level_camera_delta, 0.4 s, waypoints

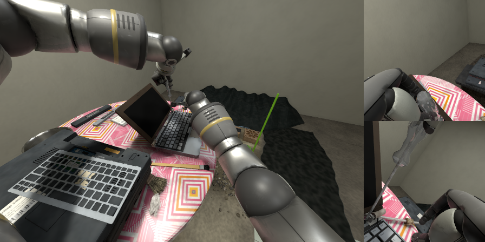R 19 325 542, -12 90 41, 4 -41 91, 7, tips 13 25 105, 13 53 106, 6 37 62, -8 34 55, -18 33 50. L -63 207 522, 21 92 32, 75 6 -66, 7, tips 13 -25 104, 13 -51 105, 5 -38 52, -9 -36 47, -18 -35 43. Camera 387, 0 61 79, 100 0 0

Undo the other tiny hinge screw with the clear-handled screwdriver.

R500500500500500500499t500501500i500500500m500500500l500500500 L500501501501536502493t501481493i503519492m500500500r500501500l501501501
